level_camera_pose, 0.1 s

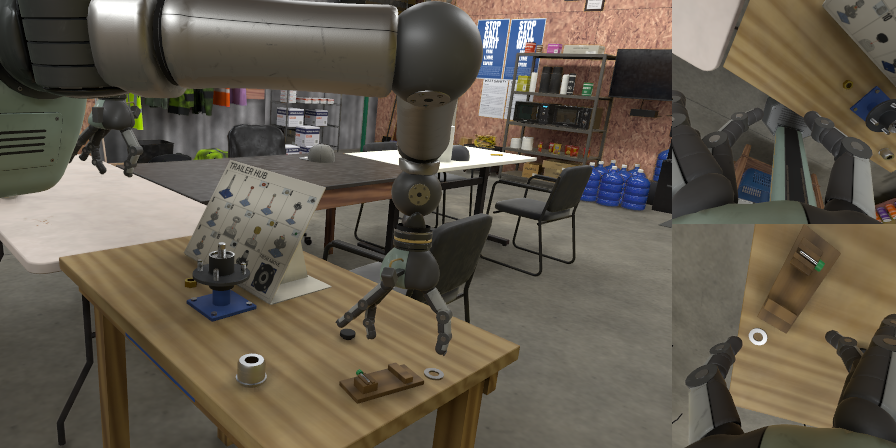R 137 395 768, 1 99 -12, -90 6 42, 99, tips 0 -60 146, 23 103 129, 0 57 147, -23 103 129. L -470 223 1143, 0 100 -1, 96 0 -28, 47, tips 0 33 145, 23 -102 129, 0 -32 147, -23 -102 129. Base. Camera 459, 2 27 96, 100 -6 0
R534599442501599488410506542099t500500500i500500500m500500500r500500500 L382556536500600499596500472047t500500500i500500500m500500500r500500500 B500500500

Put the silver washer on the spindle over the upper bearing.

R539600442501600493426505567085t500505500m500489500 L382556536500600499596500472048
